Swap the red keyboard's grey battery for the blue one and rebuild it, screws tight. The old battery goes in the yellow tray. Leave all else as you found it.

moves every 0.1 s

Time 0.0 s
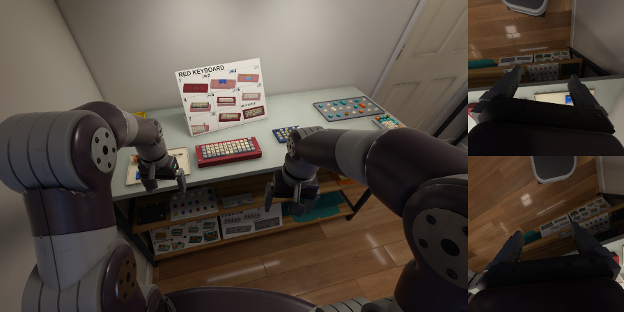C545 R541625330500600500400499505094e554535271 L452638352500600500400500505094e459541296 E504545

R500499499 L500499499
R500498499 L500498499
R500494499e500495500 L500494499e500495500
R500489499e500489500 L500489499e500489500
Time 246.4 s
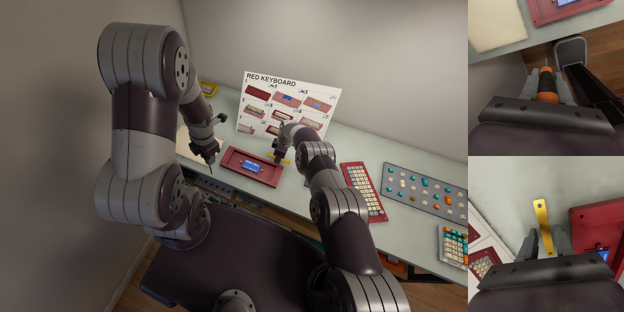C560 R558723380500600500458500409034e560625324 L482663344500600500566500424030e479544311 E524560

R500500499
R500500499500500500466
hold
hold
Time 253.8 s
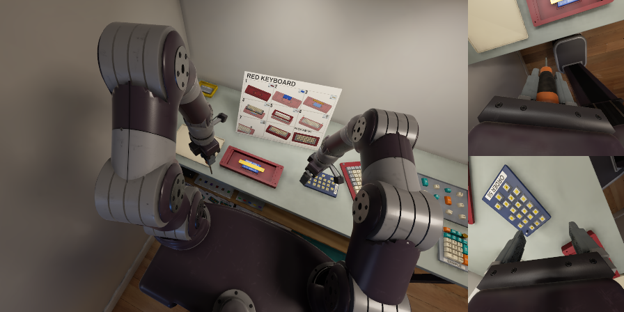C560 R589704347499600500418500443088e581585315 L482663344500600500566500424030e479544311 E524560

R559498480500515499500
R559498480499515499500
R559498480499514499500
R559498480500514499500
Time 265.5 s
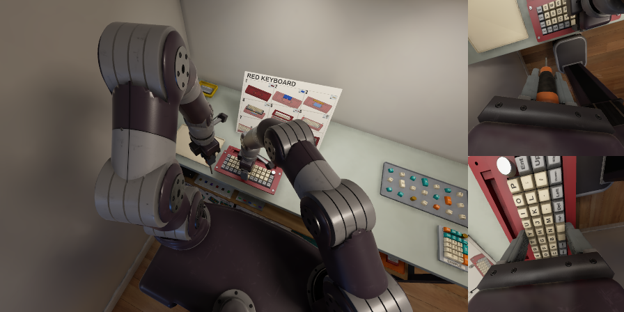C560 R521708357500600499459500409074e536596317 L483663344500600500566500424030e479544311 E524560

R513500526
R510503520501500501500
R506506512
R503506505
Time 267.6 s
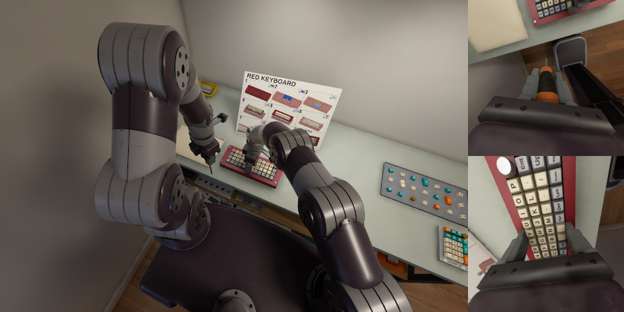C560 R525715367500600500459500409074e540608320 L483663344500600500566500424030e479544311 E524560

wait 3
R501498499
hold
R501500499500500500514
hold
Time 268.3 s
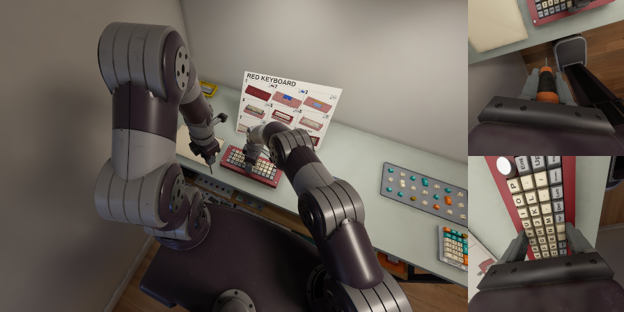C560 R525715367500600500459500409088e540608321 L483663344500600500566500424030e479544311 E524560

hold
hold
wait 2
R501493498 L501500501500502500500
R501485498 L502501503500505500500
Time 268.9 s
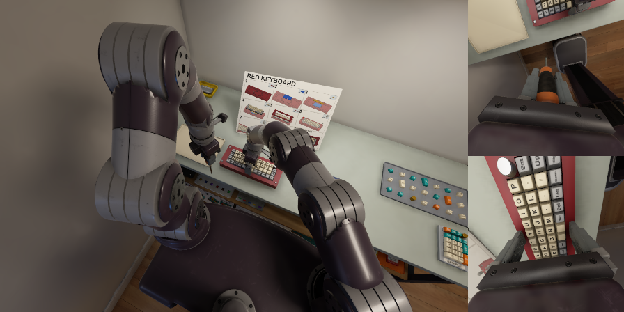C560 R525714367500600500459500409088e540607320 L483663344500600500565500424030e480544312 E524560

R504477497500501500500 L503502505500507500500
R510473493500503500500 L504503507501508500500
R525480485499507500500 L504504509501511500500
R540489477499511500500 L505505510500513500500
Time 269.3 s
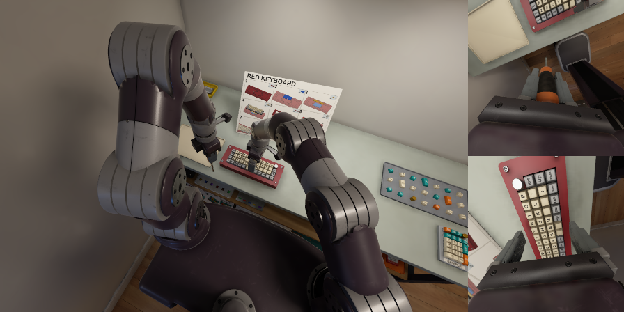C560 R531705364500600500454500411088e544596319 L484665348500600500554500416030e481546316 E524560

R548493473500513500500 L506506514500515500500
R550493472500513500500 L507507516501517500500
R549494472499513499500e530479497 L507508518501520500500e502505509
R549494471499513499500 L507509519501522500500e505513517
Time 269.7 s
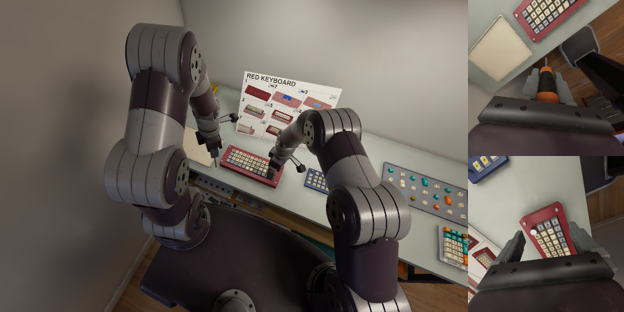C560 R552702353499600500438500422088e556585318 L486669355500600500530500404030e482550322 E524560

R549494471500513499500 L507509519500521500500
R549494472500514500500 L507509519500519500500
R549495473499514500500 L506508516501517500500
R549495473499513499500 L505506514501516500500
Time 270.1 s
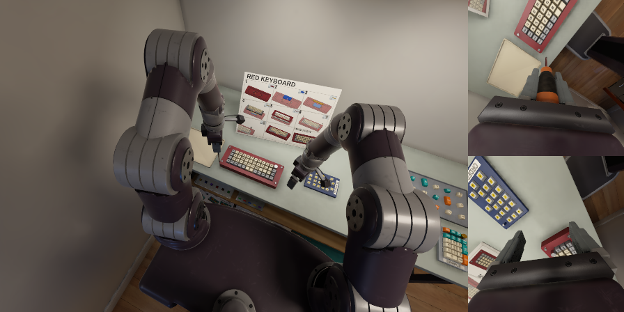C560 R574701342499600501423500436088e571579314 L489674364500600500500500400030e484556330 E524560

R547494473499513499500 L505504511501513500500
R544494475500512499500 L504504509500511500500
R534496479500509499500 L503503507500508500500
R524497486499506499500 L502501505501506500500
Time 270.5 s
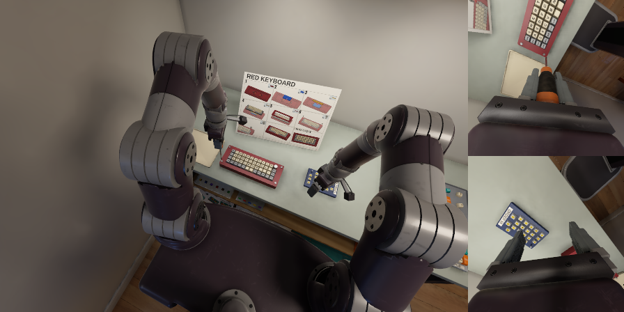C560 R592699332500600501413500450088e584576309 L490677369500600499483499401030e484560334 E524560

R514498492499504499500 L500500503501504500500
R506499496500502500500 L500500501500502500500
R502499498 L500500500500501500500
L500499500500501500500
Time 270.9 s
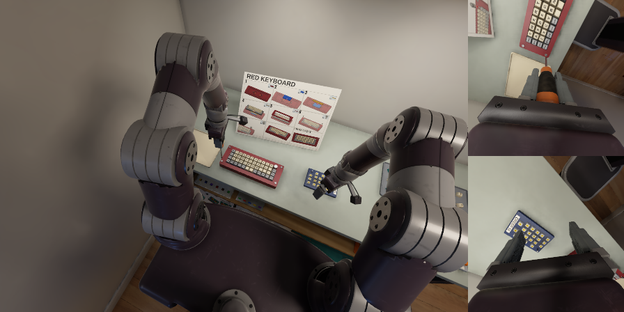C560 R596698330499600500411500454088e588576307 L491677370500600500478500402030e485560334 E524560

L500499499
hold
hold
hold
L499504499500489500500
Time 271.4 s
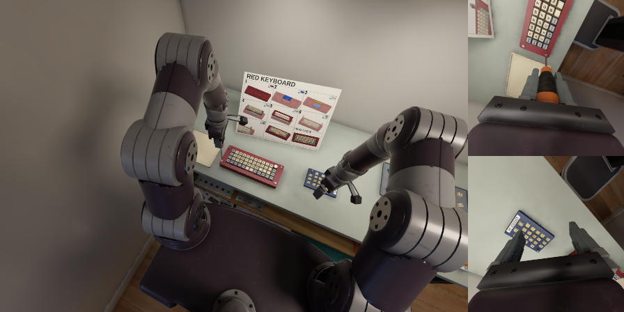C560 R596698330500600500411500454088e588576307 L491677370500600500478500402030e485560334 E524560

L499510499500477500500
L499512499501473500500
L500511499501475500500
L500510498500485500500
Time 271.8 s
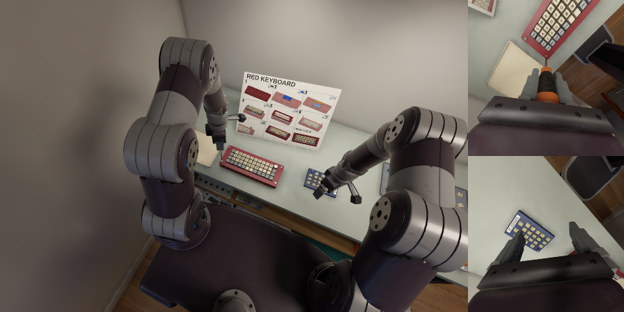C560 R596698330500600500411500454088e588576307 L490682370500600500515500401030e485564337 E524560

L500508499500499500500
L500504499500524500500
L500502499500547500500
L500501499500557500500
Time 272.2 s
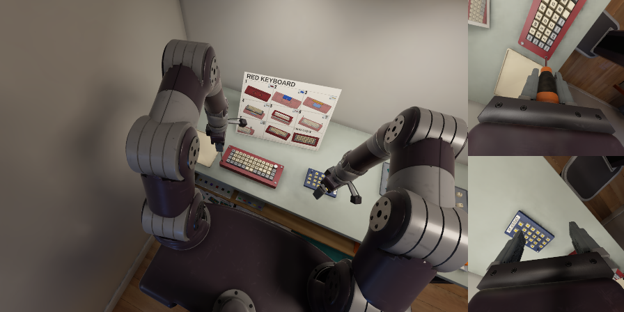C560 R596698331500600500411500454088e588576308 L490684371500600500483500401030e486566338 E524560

L500501499500559500500
L500501499500559500500
L500501499500558500500
L500501498500558500500
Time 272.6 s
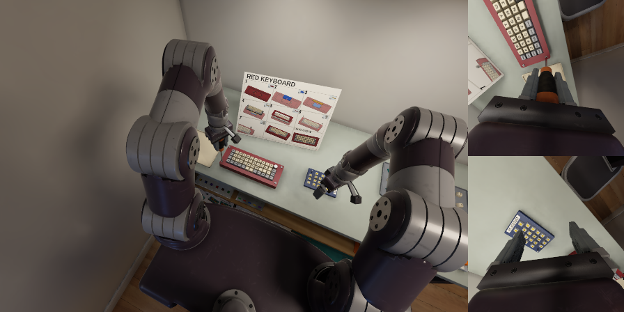C560 R596698331500600500411500454088e588576308 L491684371500600500413500451030e486565338 E524560

L500501498500559500500
L500501499500559500500
L500501499499559500500
L500501498500559500500
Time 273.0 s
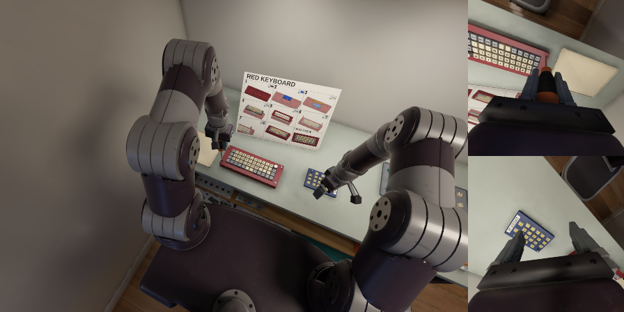C560 R596698331500600500411500454088e588576308 L491684371500600500407500536030e486565338 E524560

L500501498500558500500
L500501498500558500500
L499501498500559500500
L499501498500559500500
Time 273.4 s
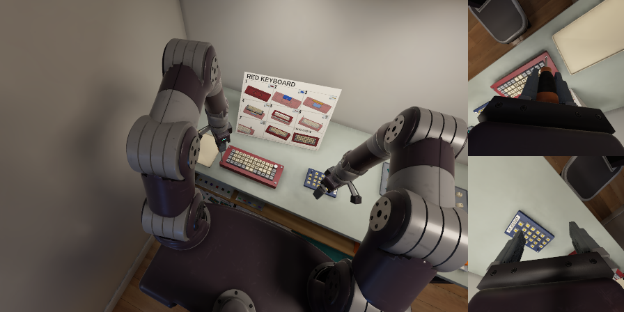C560 R596698331500600500411500454088e588576308 L491684370500600500469500595030e486565338 E524560

L499501498500559500500
L499501499500559500500
L499501499500558500500
L499501499500558500500
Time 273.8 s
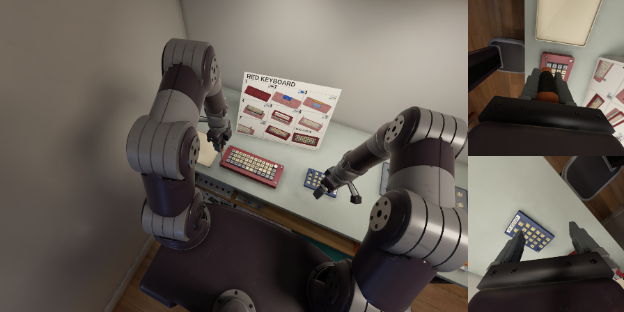C560 R596698331500600500411500454088e588576308 L491684370500600500554500584030e485565339 E524560

L499501499501559500500
L499501499501559500500
L500501499500554500500
L500501499500534500500
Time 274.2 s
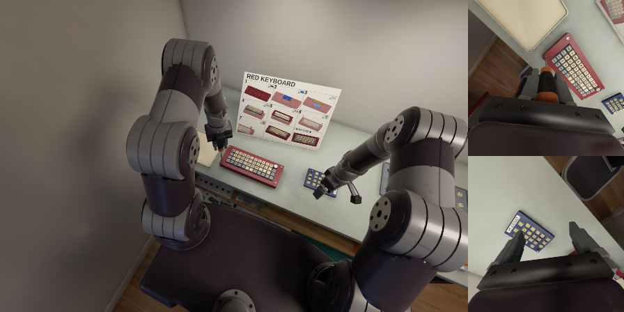C560 R596698331500600500411500454088e588576308 L490684370500600500599500515030e486565339 E524560

L500501499500513500500
hold
hold
L500497498
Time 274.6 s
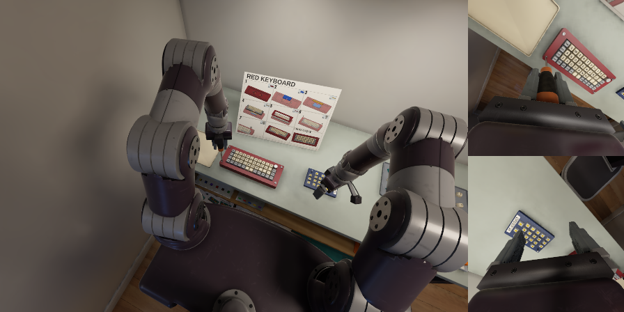C560 R596698331500600500411500454088e588576308 L490684370500600500600500504030e486565339 E524560

L500493499501496500500
L500493499500476500500
L500496499500455500500
L500498499500445500500
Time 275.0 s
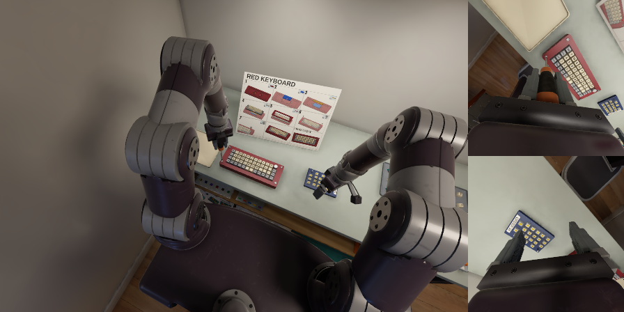C560 R596698330500600500411500454088e588576307 L491683370500600500592500539030e485564337 E524560

L500499499500443500500
L500499499500443500500
L500499499500443500500
L500499499500443500500
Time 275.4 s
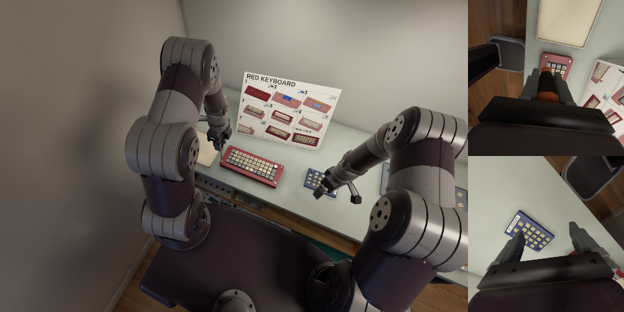C560 R596698330500600500411500454088e588576307 L491683370500600500530500595030e485564337 E524560

L500499499500443500500
L500499499500444500500
L500499499500444500500
L500499499500443500500
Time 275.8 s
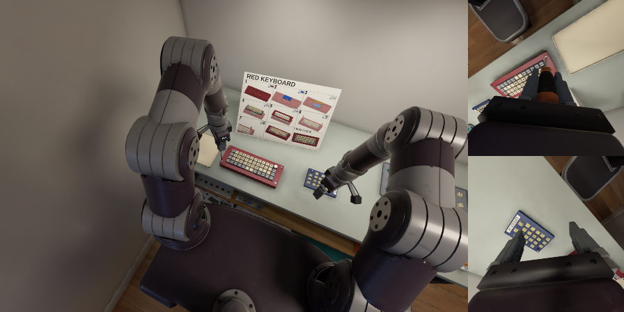C560 R596698330500600500411500454088e588576307 L491683370500600500447500585030e485564337 E524560

L500499499500443500500
L500499499500443500500
L500499499500443500500
L500499499500443500500
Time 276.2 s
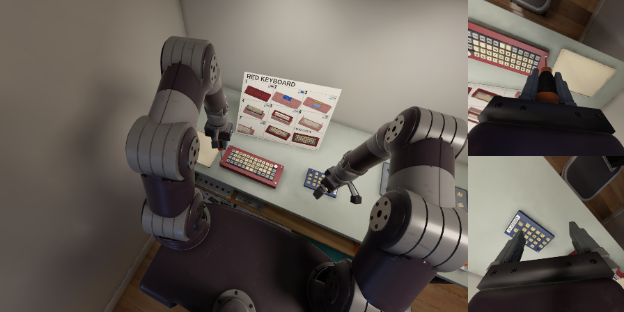C560 R596698330500600500411500454088e588576307 L491683370500600500401500513030e486564338 E524560

L500499499500443500500
L499499500500443500500
L499499500500443500500
L500498499501443500500
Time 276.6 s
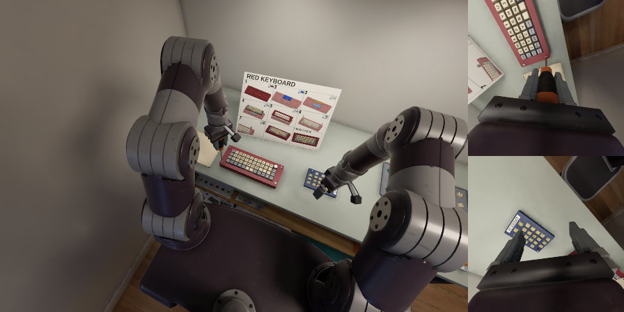C560 R596698330500600500411500454088e588576307 L490683370500600499426500433030e485564338 E524560

L500498499501443500500
L499499498500443500500
L499500498500447500500
L500503499500467500500
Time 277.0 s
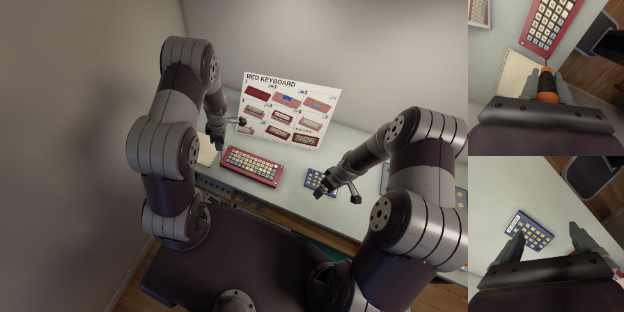C560 R596698330500600500411500454088e588576307 L490683370500600500502500400030e485564338 E524560

L500507499500493500500
L500505499501522500500
L500501499501546500500
L500501499500556500500
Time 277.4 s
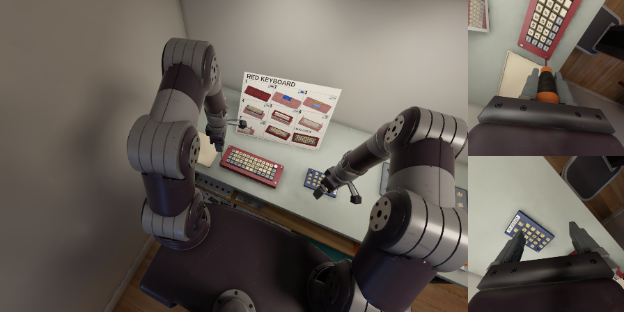C560 R596698331500600500411500454088e588576308 L490684371500600500476500403030e485565339 E524560

L500501500500558500500
L500501499500558500500
L500501499500558500500
L500501499500558500500
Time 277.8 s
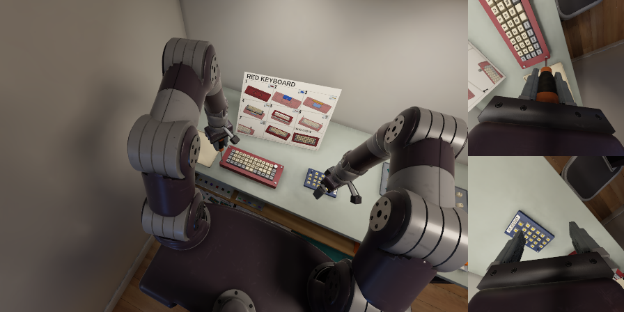C560 R596698331500600500411500454088e588576308 L491684371500600500410500456030e486565339 E524560

L500501499500557500500
L500501498500558500500
L500501498501558500500
L500501499500558500500
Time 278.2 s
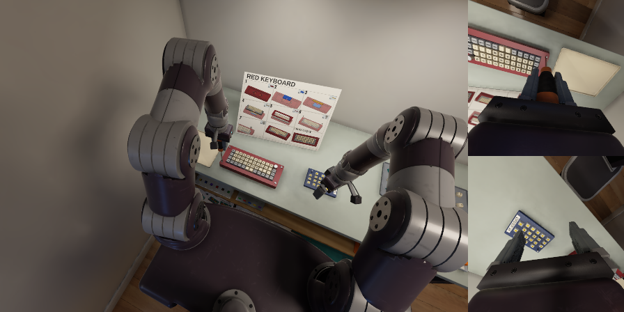C560 R596698331500600500411500454088e588576308 L491684370500600500408500540030e486565339 E524560

L500501499500558500500
L499501499500558500500
L499501498501558500500
L499501498501558500500
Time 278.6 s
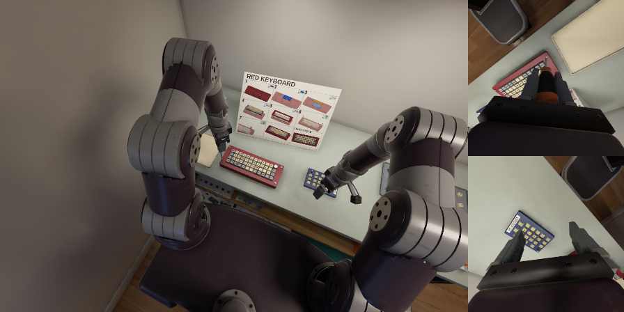C560 R596698331500600500411500454088e588576308 L491685370500600500471500596030e486565339 E524560

L499501499500558500500
L499501499500558500500
L499501499501558500500
L499501499501558500500
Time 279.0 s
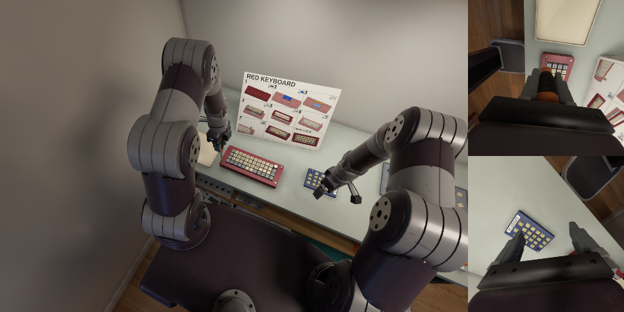C560 R596698331500600500411500454088e588576308 L491685370500600500555500584030e485565339 E524560

L500501499501558500500
L500501499501558500500
L500501500500554500500
L499501500500534500500
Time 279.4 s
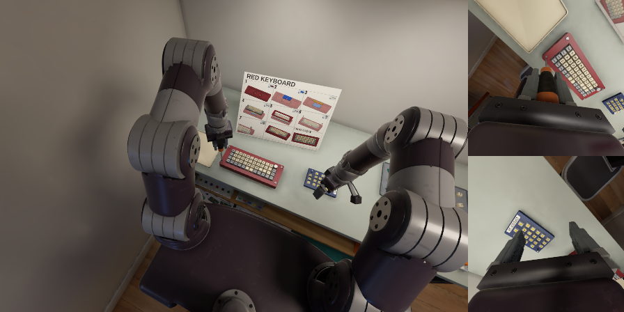C560 R596698331500600500411500454088e588576308 L490685370500600500599500514030e486565339 E524560

hold
L500501499501503500500
L500501499
hold
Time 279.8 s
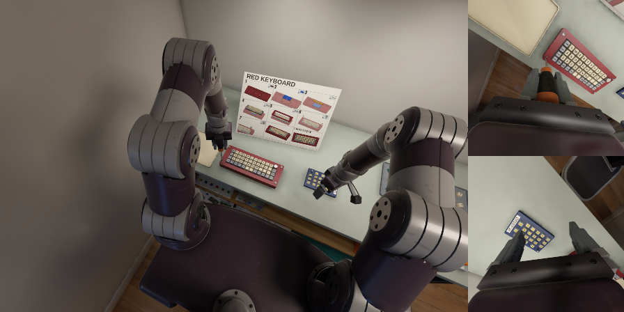C560 R596698331500600500411500454088e588576308 L490685370500600500600500503030e486565339 E524560

hold
L500497499
L500493499500496500500
L500493499500476500500
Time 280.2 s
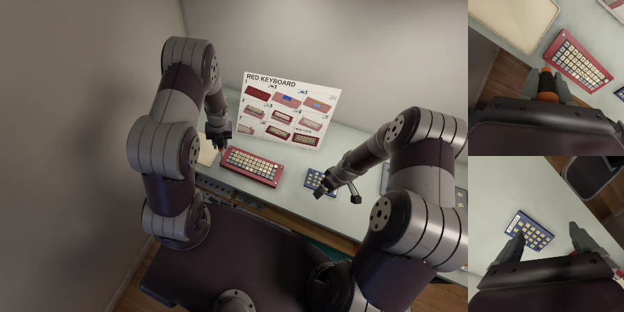C560 R596698330500600500411500454088e588576307 L491683370500600500599500511030e486564338 E524560

L500496499500454500500
L500498499500445500500
L500499499500443500500
L500499499500443500500
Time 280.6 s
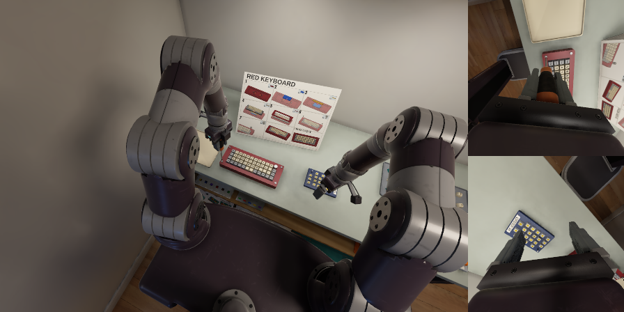C560 R596698330500600500411500454088e588576307 L491683370500600500559500581030e485564338 E524560

L500499499500444500500
L500499499500443500500
L500499499500443501500
L500499499500443501500
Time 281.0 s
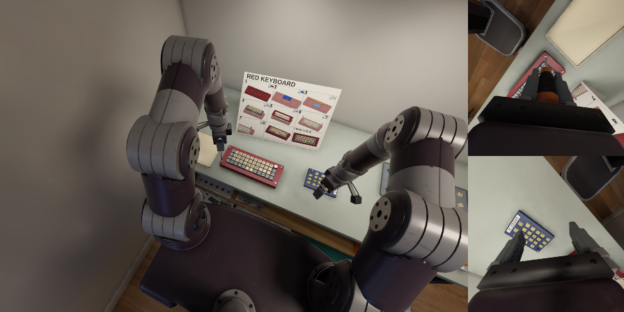C560 R596698330500600500411500454088e588576307 L491683370500600500476500597030e486564338 E524560

L500499499500443500500
L500499499500443499500
L500499499500443500500
L500499499500443500500
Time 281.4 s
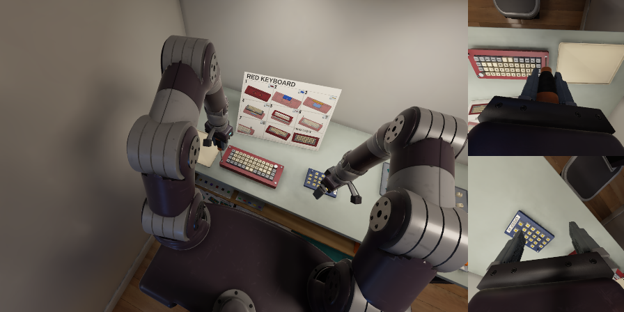C560 R596698330500600500411500454088e588576307 L491683370500600500410500544030e486564338 E524560

L500499499500443500500
L499499499500443500500
L500499499500443500500
L500499498500443500500
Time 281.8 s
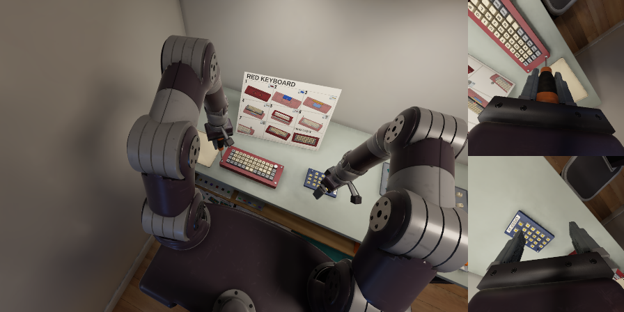C560 R596698330500600500411500454088e588576307 L491683370500600500409500460030e486564338 E524560

L500499498500443500500e499501498
L499499499501443500500
L499499499501443500500
L500498499500443500500
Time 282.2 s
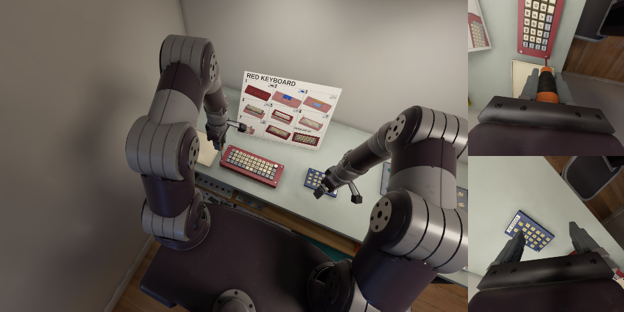C560 R596697330500600500411500454088e587575307 L490682370500600500472500404030e485563338 E524560

L500500499500447500500
L500504499500468500500
L500507499500493500500
L500504499500522500500
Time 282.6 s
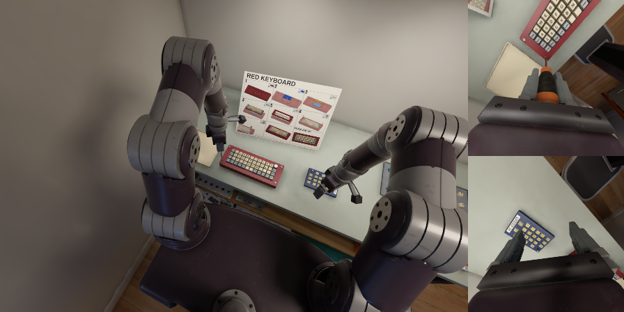C560 R596698330500600500411500454088e587575307 L490684370500600500505500400030e486565339 E524560

L500501499501546500500
L500501499501556500500
L500501499500558500500
L500501500500558500500
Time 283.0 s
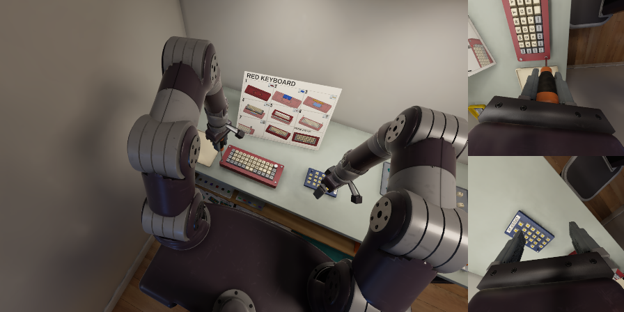C560 R596698331500600500411500454088e587575307 L491684371500600500430500429030e486565339 E524560

L500501499500558500500
L500501499500558500500
L500501499500558500500
L500501499500558500500
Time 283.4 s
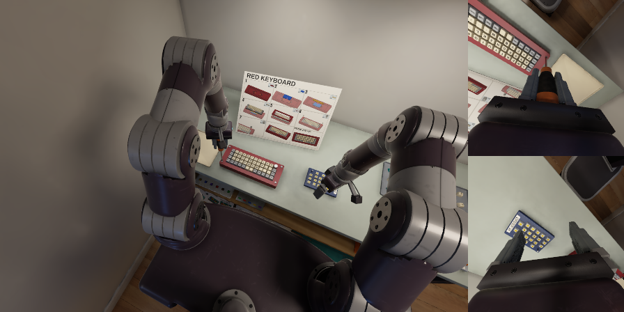C560 R596698331500600500411500454088e587575307 L491684371500600500400500508030e486565339 E524560

L500501499500558500500
L500501499500558500500
L499501498501558500500
L499501498501558500500
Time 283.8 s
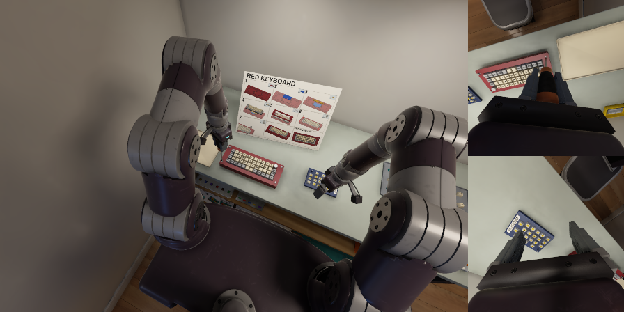C560 R596698331500600500411500454088e587575307 L491684370500600500442500582030e486564339 E524560

L499501499500558500500
L500501499500558500500
L500501499500558500500
L499501499501558500500
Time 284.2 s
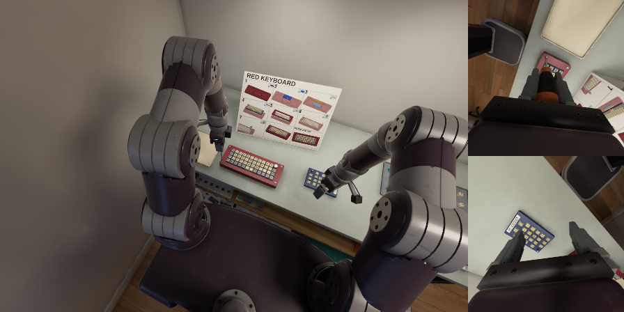C560 R596698331500600500411500454088e588575307 L491684370500600499525500597030e486565339 E524560

L499501499501558500500
L499501499501558500500
L499501499500558500500
L500501499500558500500
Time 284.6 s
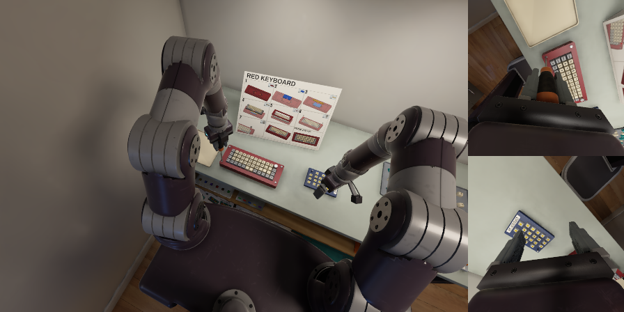C560 R596698331500600500411500454088e587575307 L490684370500600499590500543030e485565339 E524560

L500501499501555500500
L499501499501534500500
L499501499501512500500
hold
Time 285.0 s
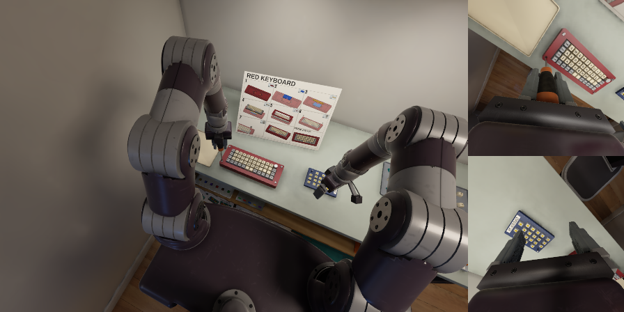C560 R596698331500600500411500454088e587575307 L490684370500600500600500504030e485564339 E524560

L500501499500501500500
hold
hold
L500497499
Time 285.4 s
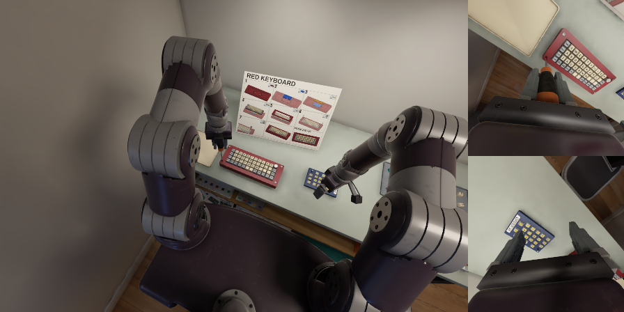C560 R596698330500600500411500454088e587575307 L490684370500600500600500503030e486564339 E524560

L500493499500496500500
L500493499500476500500
L500496499500455500500
L500498499500445500500
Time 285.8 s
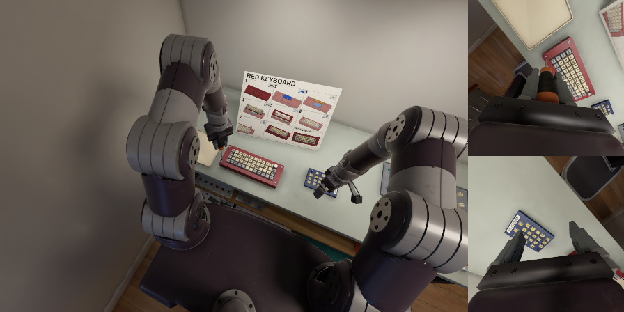C560 R596697330500600500411500454088e587575307 L491682370500600500588500548030e485563338 E524560

L500499499500443500500
L500499499500443500500
L500499499500444501500
L500499499500443501500
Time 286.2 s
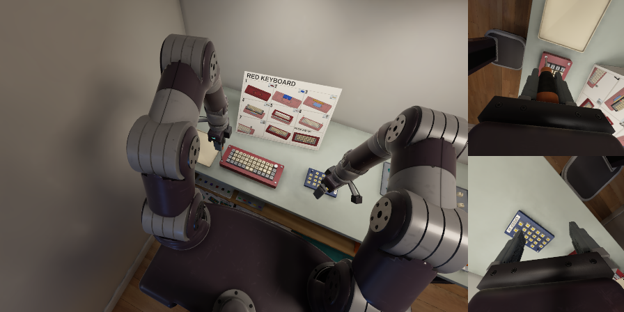C560 R596698330500600500411500454088e588575307 L491682370500600500520500598030e486563338 E524560

L500499499500443500500
L500499499500443500500
L500499499500443500500
L500499499500443500500
